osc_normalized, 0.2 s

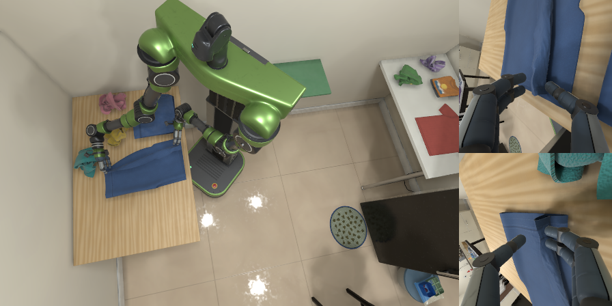R 551 -392 58, 41 45 -79, -54 -58 -61, 30, tips 0 -24 145, 12 23 146, -12 23 147. L 164 -193 60, 70 29 -65, -37 -63 -68, 30, tips 0 24 146, 12 -23 147, -12 -23 147. Base. Camera 444 284 1524, -28 -10 -95, -60 80 9

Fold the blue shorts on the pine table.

[-0.052, -0.058, 0.068, 0.000, 0.000, 0.000, 0.52, 0.000, 0.000, 0.000, 0.000, 0.000, 0.000, 0.000, 0.000, 0.000, -0.060, -0.050, 0.062, 0.000, 0.001, 0.011, 0.52, 0.000, 0.000, 0.000, 0.000, 0.000, 0.000, 0.000, 0.000, 0.000, 0.000, 0.000, 0.000]
